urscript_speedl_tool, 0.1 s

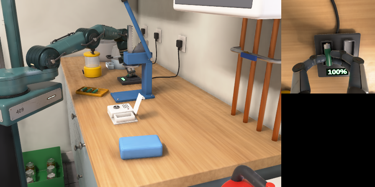R -52 410 1427, 22 97 8, 33 0 -94, 11, tips 0 -12 107, 10 11 109, -10 15 109. Camera 1345, 0 34 94, 100 0 0

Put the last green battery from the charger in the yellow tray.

speedl(in_tool([0.006, 0.001, -0.015, 0.00, 0.00, 0.00]), a=5)
rq_move(255)
set_thumb([0.000, 0.000, 0.000])
set_index([0.000, 0.000, 0.000])
set_middle([0.000, 0.000, 0.000])
